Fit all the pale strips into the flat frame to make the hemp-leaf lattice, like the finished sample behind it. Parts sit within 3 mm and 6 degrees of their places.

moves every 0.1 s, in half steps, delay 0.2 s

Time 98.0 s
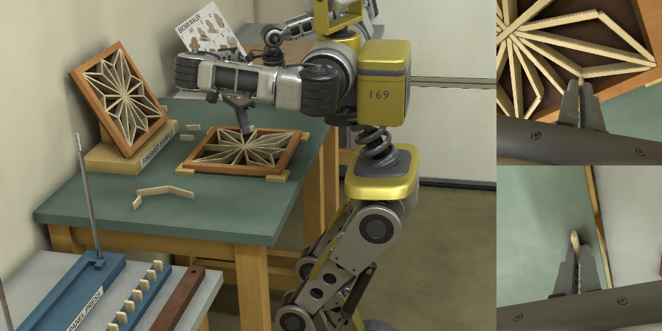C525 R507700782500600500530500595005e576630792 L483695717512599506452500588004e458625645

L502506499
R500498500 L503510501498500501500
R500480500 L501510502498498501500
R500458500 L501510502
R500446500 L501512502
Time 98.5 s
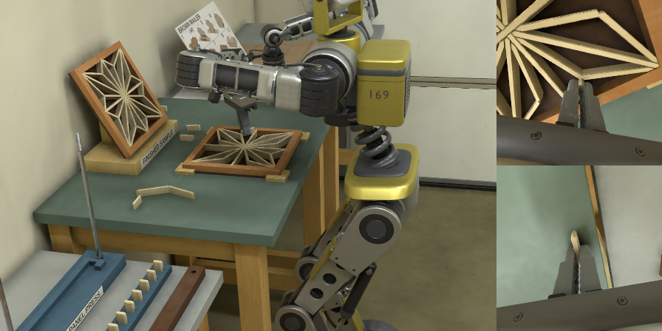C525 R507700782500600500530500595005e576630792 L483696717510599504453501588004e459625647

R500446500 L501512502
R500466500 L500508500
hold
hold
hold
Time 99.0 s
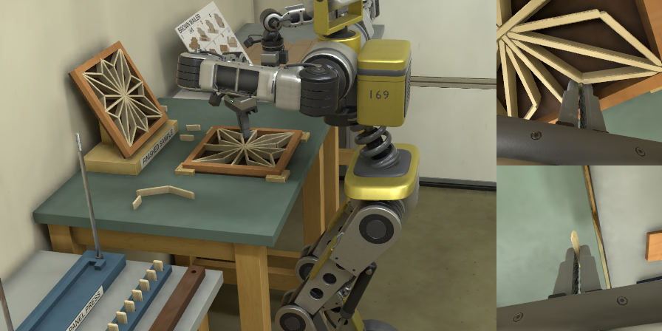C525 R507688782500600500530500595005e578629792 L483698717509599505453500588004e459626647

hold
L500502500500500500510
L500502500500500500508
R498500496500502500500 L502496499e502492504
R495500478501508502500 L500472500e500476496
R491500454501514502500 L490448502500504500500
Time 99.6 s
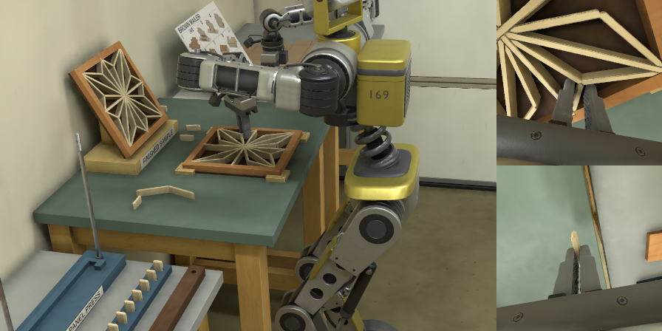C525 R506688781500600500531500595005e578629792 L483698717509599504453500588012e459625647

R486500423502524504500 L449446507499524503500
R482500399502532505500 L401460513498548505509
R479502389502536505500e429520514 L376482515499562507500
R479500387502538504500 L369502516500566509500
R479500387502538504500 L371516515500564509500
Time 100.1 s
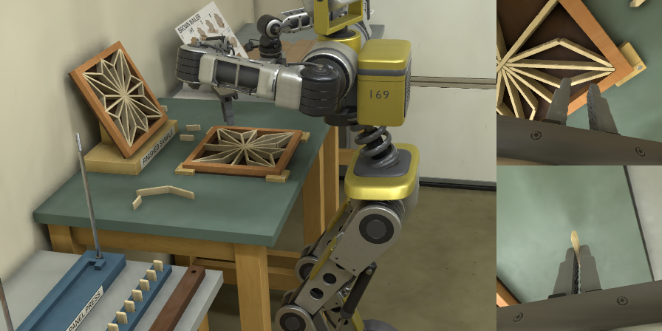C525 R503688763497600502550500587005e571632793 L469687719507600502475500597021e459621647

R480502386504538505500 L382524515500558509500
R481502388504538505500 L418528512501540508500
R481502388503538503500 L457528506501522506500
R482506394503536503500e360524441 L484518503500510504500
R483512407503532503500e381502439
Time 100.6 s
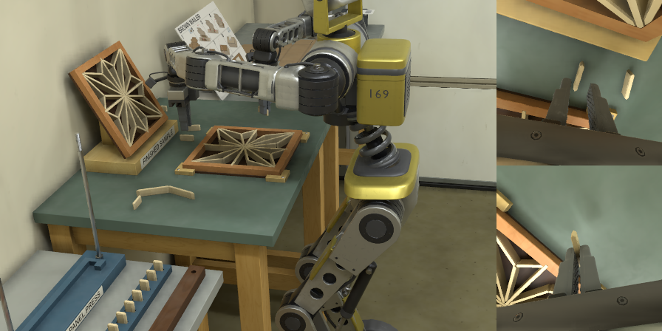C525 R497689732494600508576499564005e539641792 L440692723501600500523500597021e463628654

R488516438502522504500e425498454 L501502502
R494518467501512502500
R499514487
hold
hold
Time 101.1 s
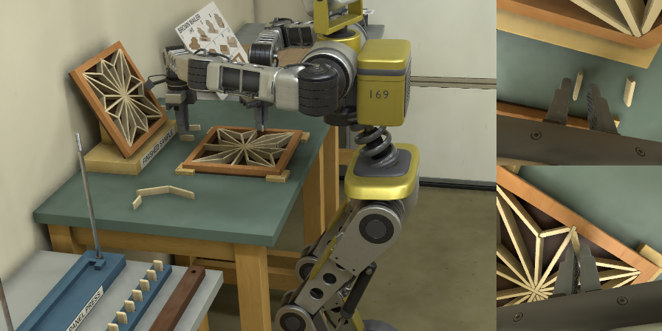C525 R494692714494599511588499547005e512644778 L439694723500600500526500597021e464630656

hold
R501504502 L499508498
R501508502 L499518498502500499500
R501510502 L499524498
R502508499 L499522498
R502504495500502500500 L498518501
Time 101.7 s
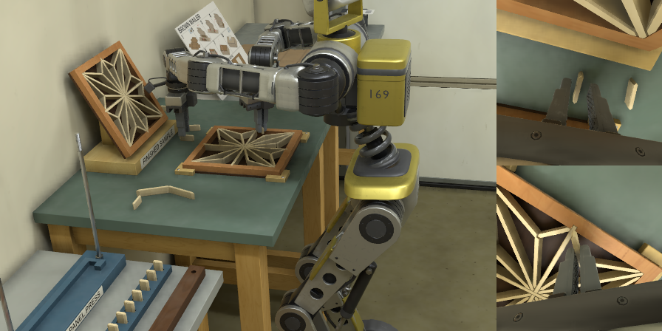C525 R494694714494599511588500547005e512645778 L439697723500600500526500597021e464631655

R503502492498502501500 L498514501
R502502495492502497500 L500508500
R502502499486500493500 L500502500500500500478
R500502500488496492500
R499502498491494495500
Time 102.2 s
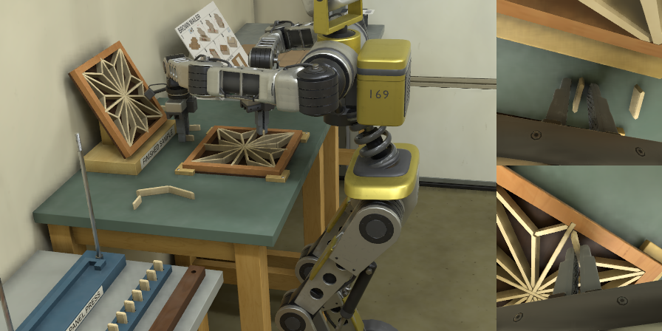C525 R495695713497600506589500546005e515646779 L439700723500600500526500597005e464633656

R499502498495500498500
R501502502495506498500
R501506502
R499508503497498499500 L500498500
R498510501 L500480500
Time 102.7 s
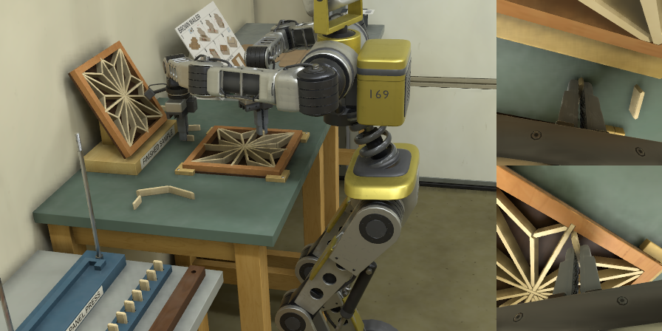C525 R495696713500600500589500546005e518647781 L439700723500600500526500597004e464633656

R498512501 L500460500
R498512501 L500446500
R498512501 L500446500
L500466500
hold
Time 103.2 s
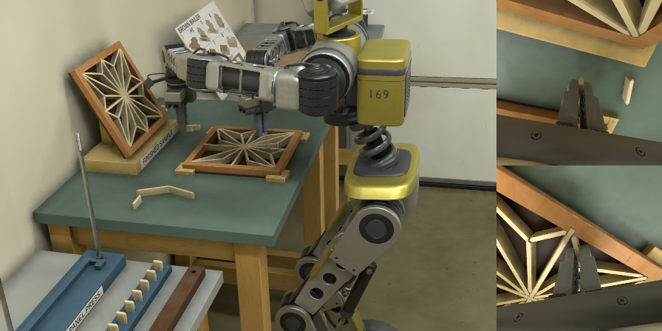C525 R495699713500600499588500547005e519648782 L439691723500600501526499597004e463629655

hold
hold
L500500500
R500500500
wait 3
R500500500500500500510
R500500500500500500508
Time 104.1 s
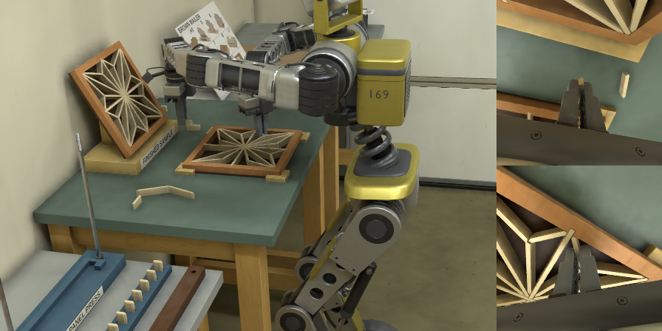C525 R495699713500600499588500547005e519648782 L439688723500600500526500597004e463627655

L501500497
L511500484499508498500
L521500464498518496500
L537500440498528496500
L551500418498538495500
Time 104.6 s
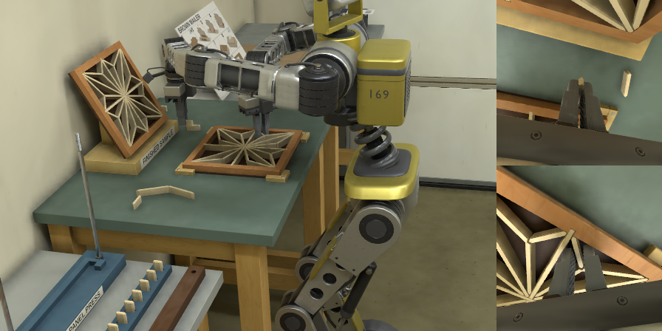C525 R495699713500600499588500547013e519648782 L440688721501600500528500596004e462627653

R500484500 L559498406497544493500
R498458501 L563498400494546492500
R476446524503492501500 L566500397494546492500
R442452556508482503509 L565502395495548493500
R415468581509476505500 L561504401493546494500
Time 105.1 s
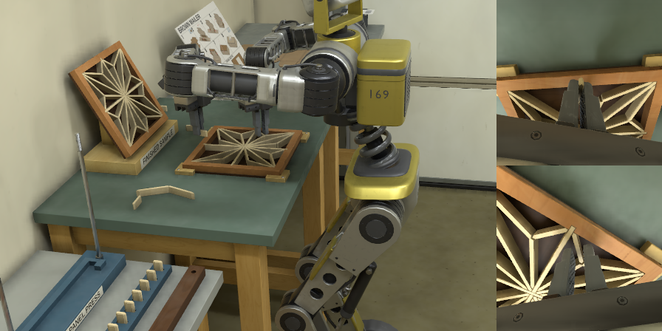C525 R494694713500600499588500547013e518646782 L453688699504600497560500580004e453623630

R404488590510472507500 L556510410491542495500
R401500594510470509500 L544516430494532496500
R400502595510470509500 L524520456497520497500e500504471
R400502595509470509500 L511516480497510497500e500498491
R400504595509470509500 Le500496500
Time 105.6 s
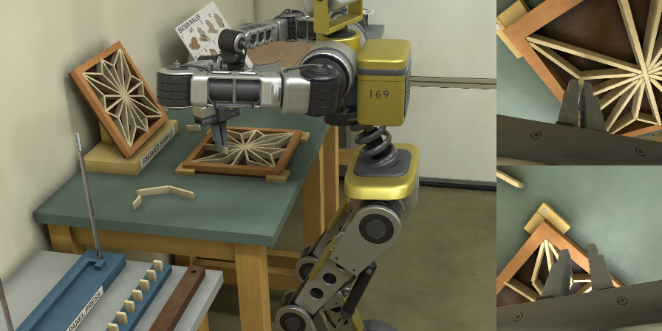C525 R473687734495600506575500566022e522640785 L469690674506599490586500551004e451623610

R400506595509470511500 L502502499500500500500
R399504593507470512500 L500500500
R398504591507470512500
R398504591507470512500
R401510587506472513500
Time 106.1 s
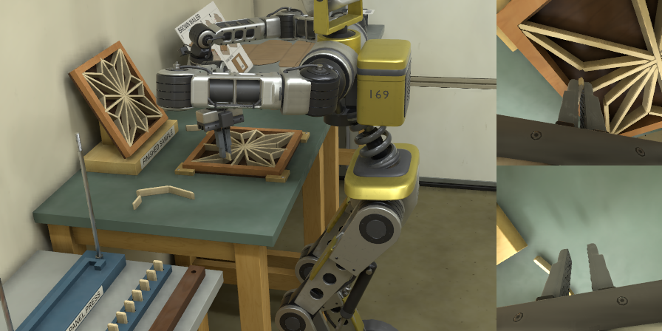C525 R443688763483598510552500585022e518638783 L470692672506599489588500548004e451623609

R406516583506474513500
R428524565505478511500
R457530536503486507500
R480526515
hold
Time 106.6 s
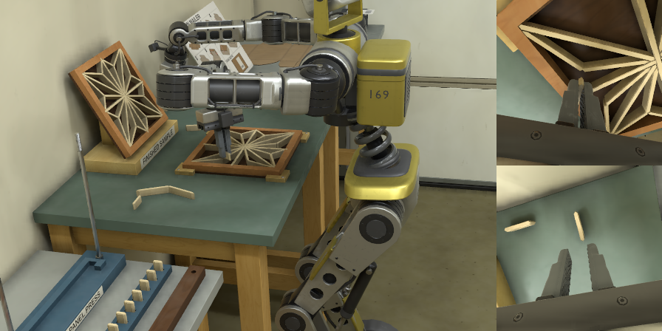C525 R421691783473596509532500595022e508639776 L470692672506599489588500548004e451623609

hold
hold
R500502500 L500502500
R496510502 L500506500
R494518501500498500500 L500508500
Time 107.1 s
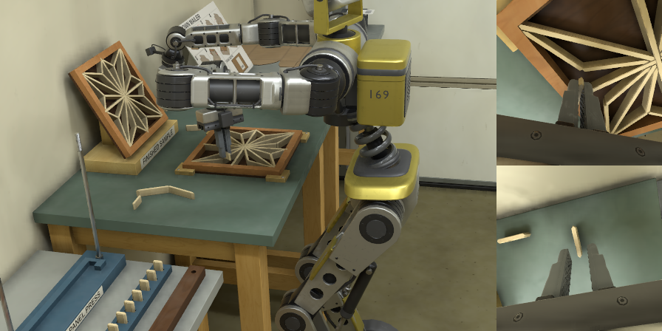C525 R419694785471595509530500595022e507641774 L470692672506599489588500548004e451623609

R494522501 L500510500
R495522502 L499510503500502500500
R494518501 L498506505
R496512500 L496502506501504502500
R498506501 L498500505506502504500
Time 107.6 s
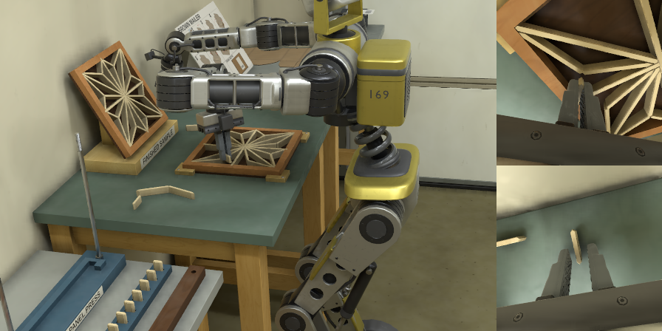C525 R417699785471595509529500596022e505643772 L470695672506599489588500547004e451624610

R500502500500500500478 L499502503514498507500
L500502500514496507500
R500500500 L500502500509494505500
L500502500503500503500
L499504498503506503500
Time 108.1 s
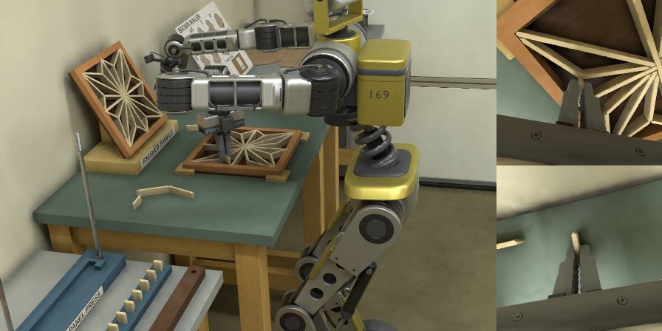C525 R417700785471595509529500596005e504643771 L470695673502600496588500547004e451624607

L499506498503502501500
R500498500 L502508499503498501500
R500480500 L501510497
R500458500 L501512497
R500444500 L499514498
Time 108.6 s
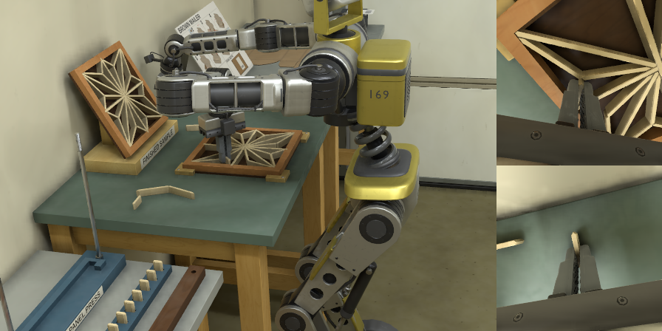C525 R417700785471595509529500596005e504643771 L470696673500600500588500547004e452625605

R500444500 L500512500
R498464501 L500506500
hold
R500500500 L500502500
hold
